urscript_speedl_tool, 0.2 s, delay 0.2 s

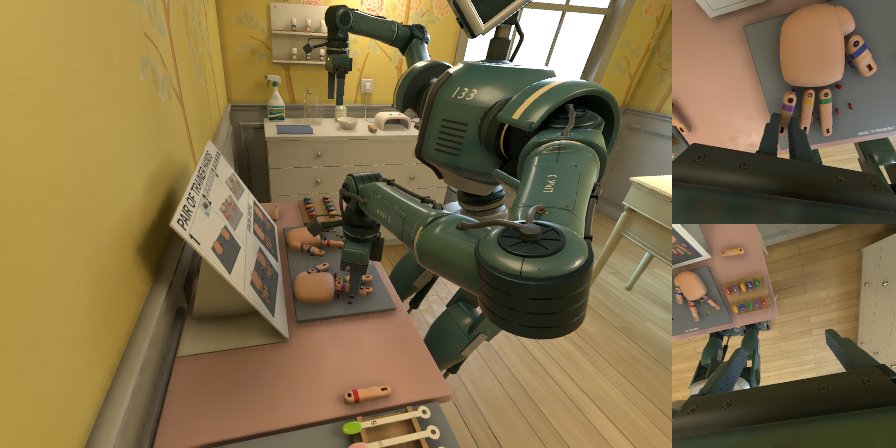R 4 155 1052, 0 100 0, -22 0 98, 110. L 59 426 493, 0 100 0, 23 0 97, 14. Base. Camera 488, 2 50 87, 100 -4 0

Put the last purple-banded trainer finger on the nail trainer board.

speedl(in_tool([0.000, 0.000, 0.000, 0.00, 0.00, 0.00]), a=5) # right
rq_move(0) # right
speedl(in_tool([0.001, 0.000, 0.002, 0.00, 0.00, 0.00]), a=5) # left
rq_move(255) # left
set_base([0.000, 0.000, 0.00])
